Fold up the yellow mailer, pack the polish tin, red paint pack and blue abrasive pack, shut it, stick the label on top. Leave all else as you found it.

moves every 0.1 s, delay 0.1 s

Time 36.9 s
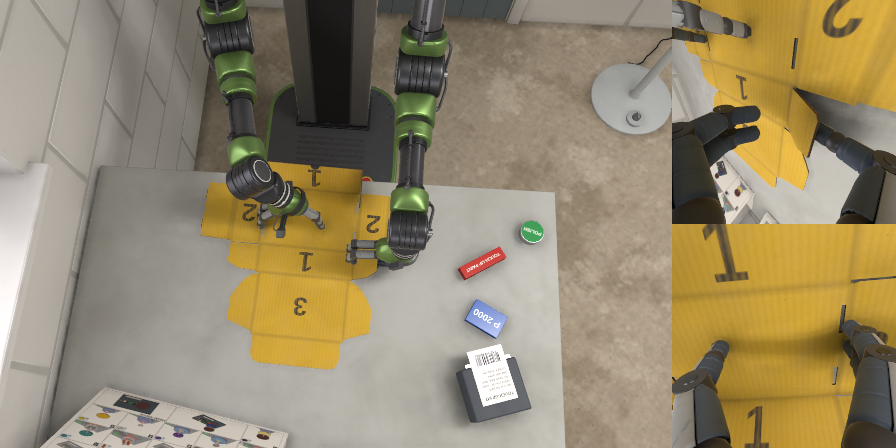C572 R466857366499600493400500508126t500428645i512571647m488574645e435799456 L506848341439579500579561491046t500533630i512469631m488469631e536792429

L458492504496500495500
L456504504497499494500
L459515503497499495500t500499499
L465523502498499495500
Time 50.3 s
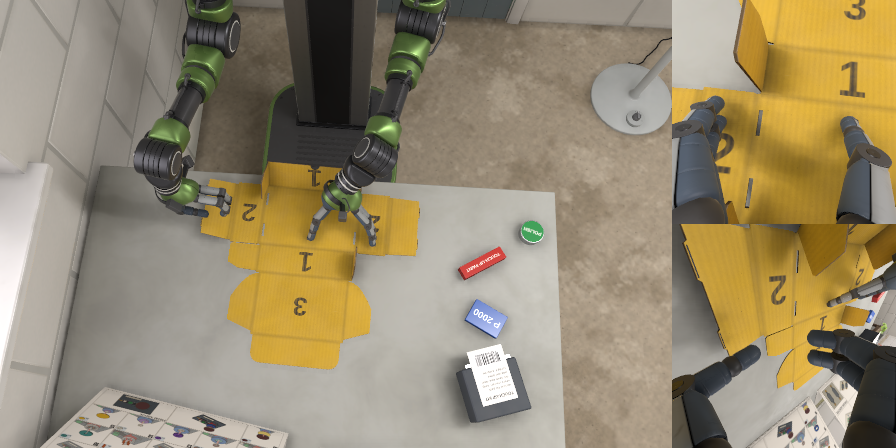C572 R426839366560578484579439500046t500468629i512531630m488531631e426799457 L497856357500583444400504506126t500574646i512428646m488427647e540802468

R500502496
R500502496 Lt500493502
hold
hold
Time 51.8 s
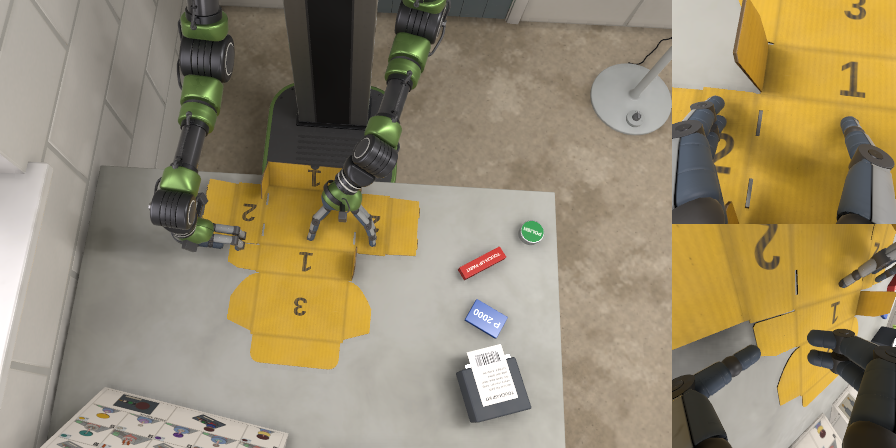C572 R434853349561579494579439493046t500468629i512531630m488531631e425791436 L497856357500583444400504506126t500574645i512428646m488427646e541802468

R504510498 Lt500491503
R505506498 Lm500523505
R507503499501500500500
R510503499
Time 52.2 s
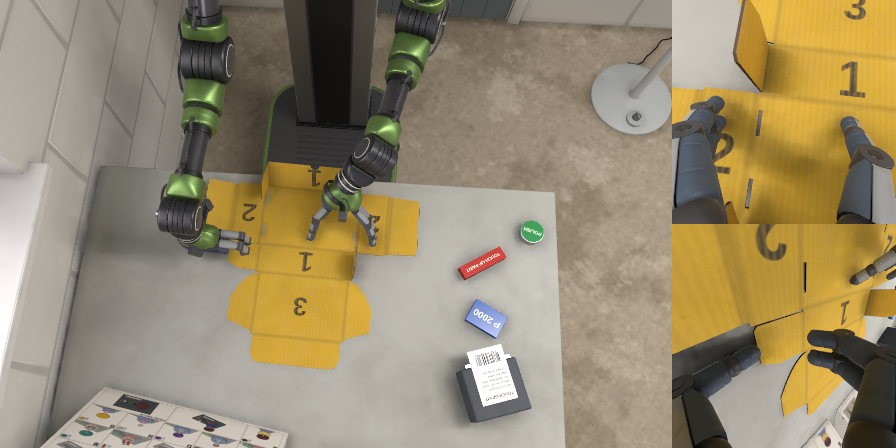C572 R436856348561579493579439493045t500468629i512531630m488531631e426791435 L497856357500583444400504506126t500574645i512428646m488427646e540802468

R511502500
R513502500 Lt500491503
R512500501t500502501 Lm500524506
R511497501 Lm500525506
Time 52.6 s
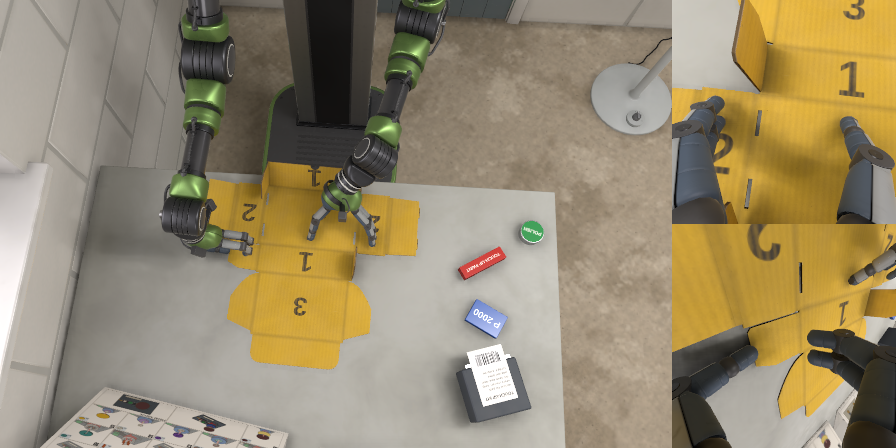C572 R437855348560580494579440493050t500464629i512531630m488531631e427791435 L496856357500583444400504506126t500573645i512428646m488426646e540802468

R511492501t500506501 Lm500526506
R512488500t500509500
R514484500t500511499 Lm500527506
R516484500t500514498 Lm500527507
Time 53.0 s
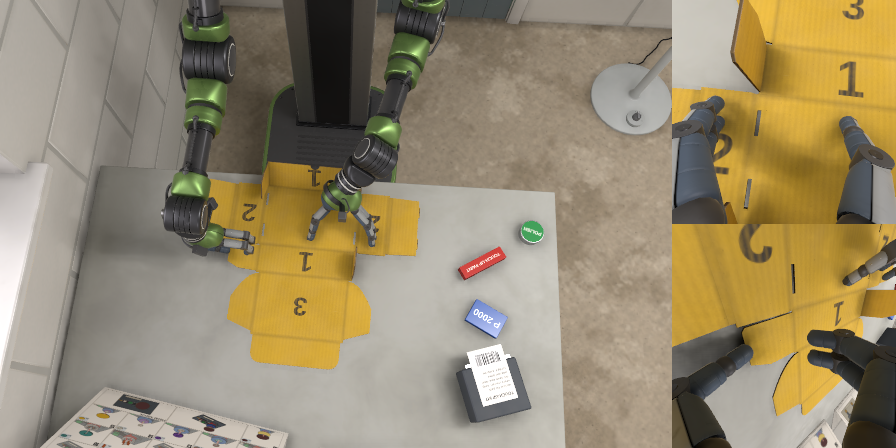C572 R438852348559580494580440493054t500459631i512531630m488531631e427792436 L496856357500583444400504506126t500572645i512428646m488426646e540802469

R520485499t500516497 Lm500528507
R523488499t500517497 Lt500493503
R526491499t500518496 Lm500529507
R524494499t500516498
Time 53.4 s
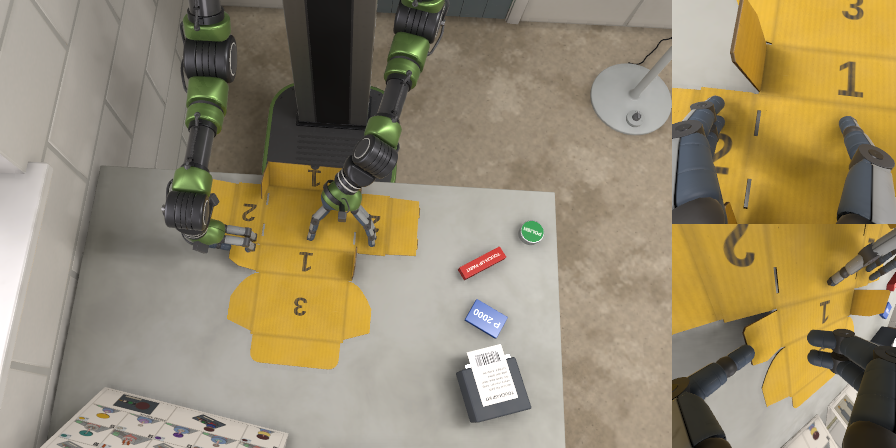C572 R441845348558581493581441492047t500466628i512531630m488531631e429791435 L496856357500582443400504506126t500572646i512428646m488426646e540802468

R506497500 Lm500530506
R483499501t500499504 Lm500529506
R468509500t500493505
R468521499t500491504
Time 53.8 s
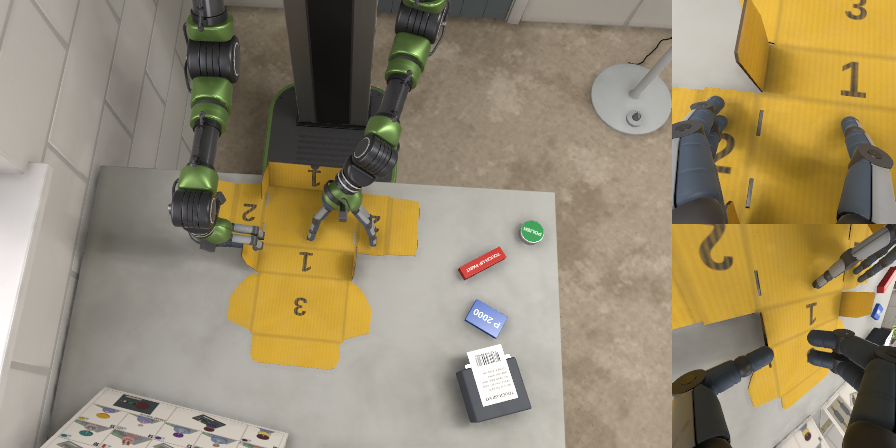C572 R442843348560580494579439493034t500480627i512531630m488531631e427791435 L497856357501583444400505505126t500575645i512428646m488429647e541802468

R481533498t500490502
R496537497 Lt500490504
R513529494499500500500t500495500 Lt500489504
R523516492498501500500
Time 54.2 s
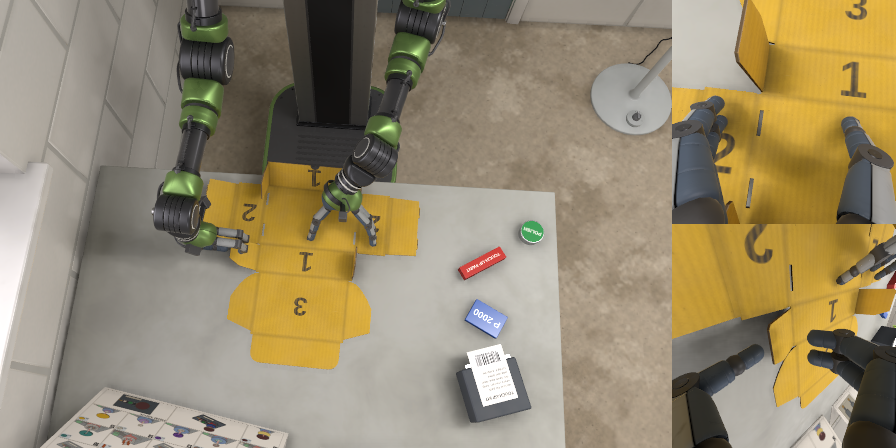C572 R436853348561579494578438493044t500470630i512531630m488531631e426791434 L497856357501583444400505506126t500575645i512428646m488428647e541802468

R523497492497501501500
R519484495497500501500
R520474497496500501500 Lt500488504
R526473497496500502500 Lm500527506
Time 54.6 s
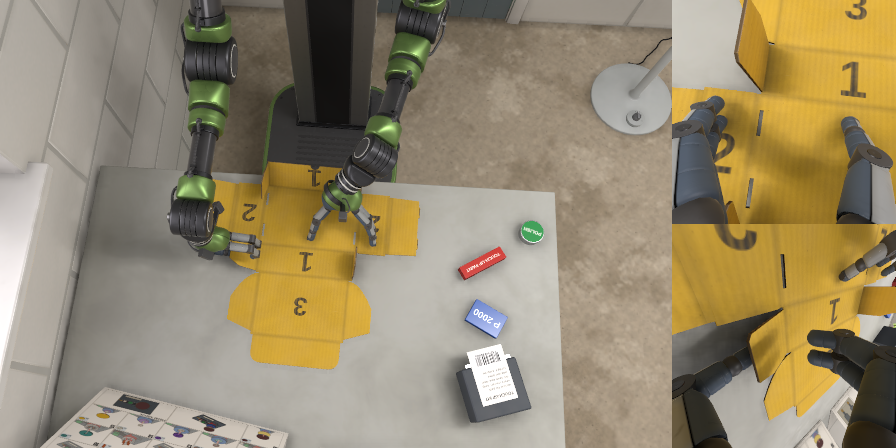C572 R443852346561579491579439494046t500468630i512531630m488531631e429791435 L497856357501583444400505506126t500575645i512428646m488428647e541802468

R534478497496500504500
R540487495496500505500
R543499495497500506500 Lt500488503
R543510495498501506500t500501499 Lm500528506
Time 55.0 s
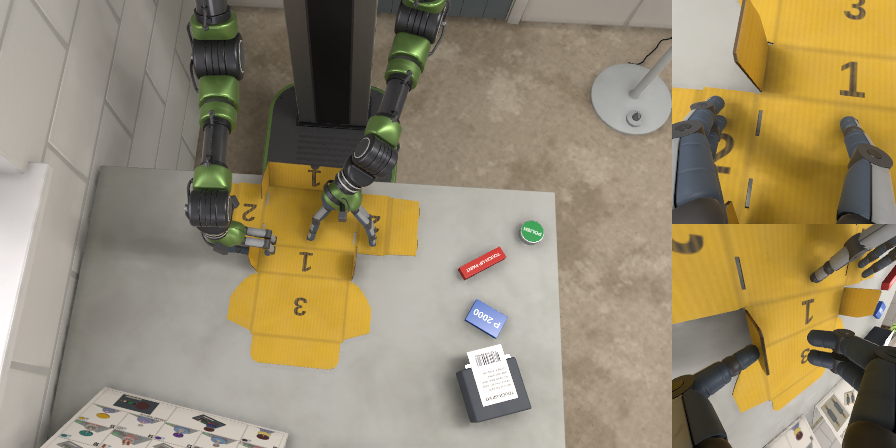C572 R454845345557581487582443497046t500467630i512531630m488531631e434792437 L497856357500583444400504506126t500574645i512428646m488427647e540802468

R538520495499501506500
R531526495500501505500
R521527496500500504500t500501500 Lt500488504m500529506
R513523498500500503500
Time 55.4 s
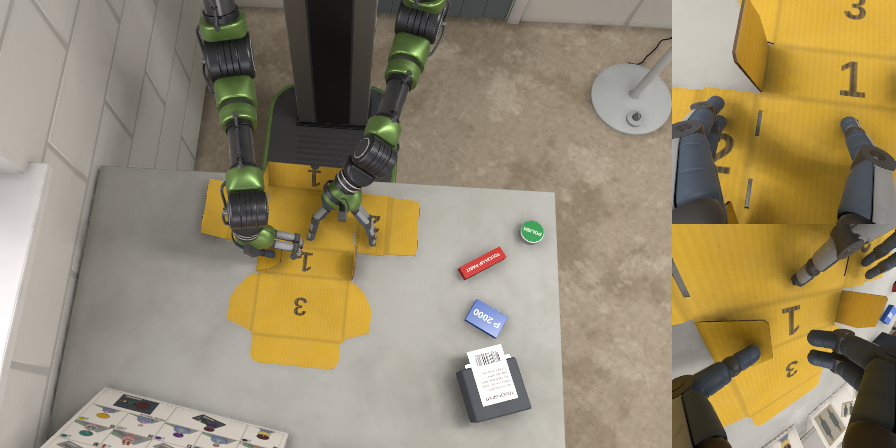C572 R467851344551585486586448497046t500468629i512531630m488531631e439791435 L497856357501583444400505506126t500574645i512428646m488427646e540802468

R506516498500500502500
R502508499t500503501i500496500m500496500
R498500500500500499500t500510502i500488500m500488500 Lt500488505
R493491500500500497500t500503500i500496499m500496499
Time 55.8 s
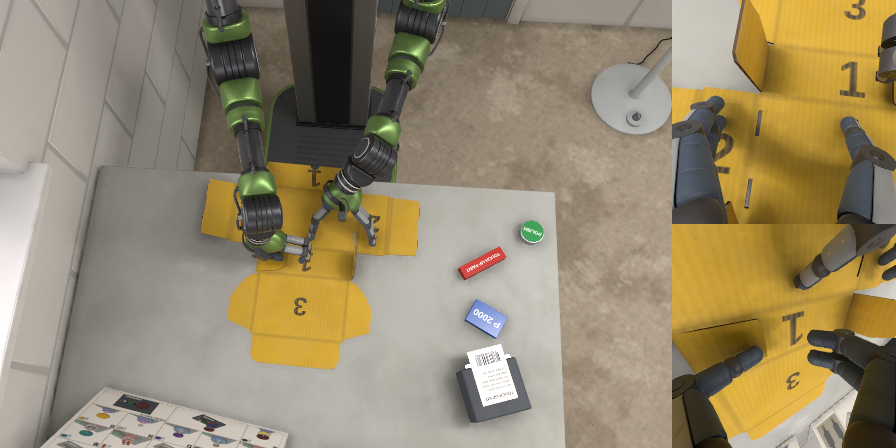C572 R468855343548586486587451497040t500472627i512529630m488529631e440790434 L497856357501582443400505506126t500573645i512428646m488427646e540802468

R480480501500500495500t500512495i500490496m500490496 Lm500530506
R467473501500499493500t500519488i500484493m500484493 Lt500487504
R456478503501499493500t500520488i500483493m500483493
R453487503503499493500t500514492i500487495m500486495
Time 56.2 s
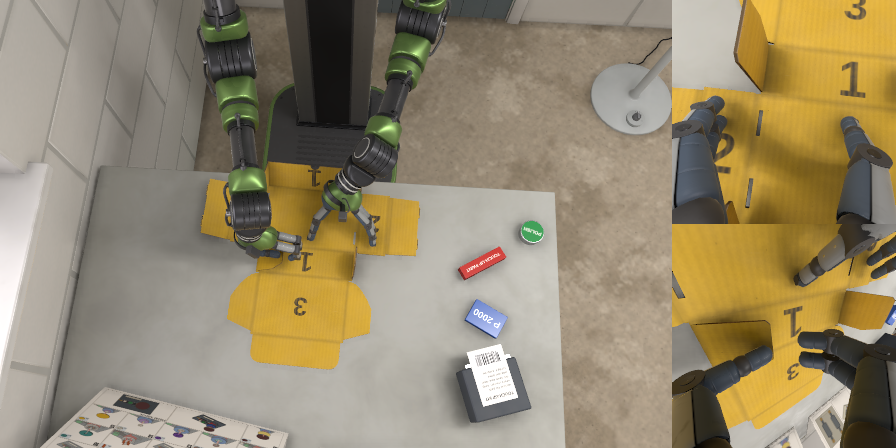C572 R461848344553583486584446498010t500488622i512515626m488515626e435792437 L497856357501583444400505506126t500574645i512428646m488428647e540802468

R465495502t500488510i500507505m500507505
R481499501502500497500t500485512i500511507
Rt500483512i500511507
Rt500493504i500505503 Lt500486504
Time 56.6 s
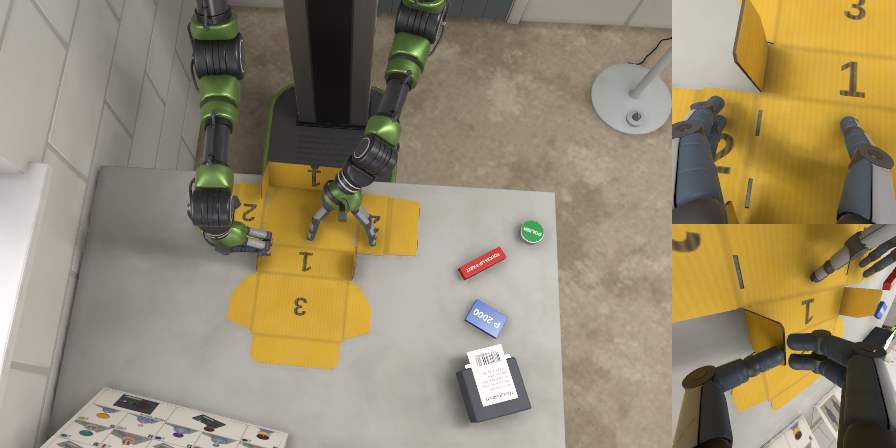C572 R451846345558581488581441497015t500484627i512516629m488516629e432792437 L497856357500583444400505506126t500574645i512428646m488427647e541802468

R501501498m500502501 Lm500530505
hold
R500501498500500501500t500504500i500496500m500496501 Lt500486505
R498504497502500508500t500505500i500495500m500495500
R497506496503501515500t500505500i500495500m500495500
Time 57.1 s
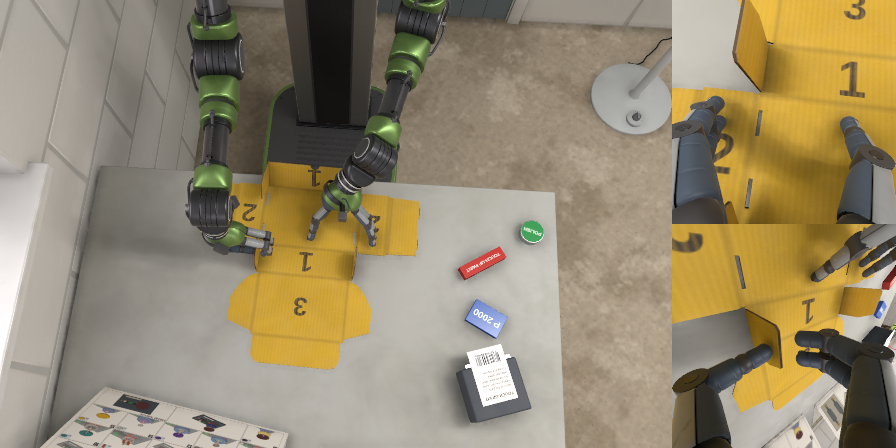C572 R450846345557581488581442497019t500481630i512517631m488518631e432792437 L497856357500583444400504506126t500574645i512428646m488427646e540802468

R496509494504502521500i500498500m500498500 Lm500531506
R495510494505502523500t500503499i500497499m500497499
R495510494505502523500t500502500i500498500m500498500
R495509494505501522500t500504497i500496498m500496498
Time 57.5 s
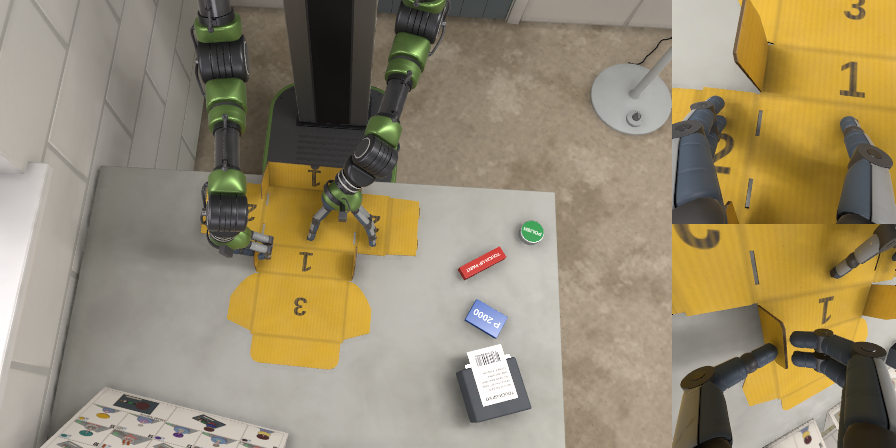C572 R448849344537593491592463493011t500486629i512513631m488514630e436789432 L497856357500583444400504506126t500574645i512428646m488428646e540802468

R497507496503501516500t500500501i500499500m500500501
R498504497t500500501m500500501 Lt500485504
hold
Rt500503500i500496500m500496500 Lm500531506
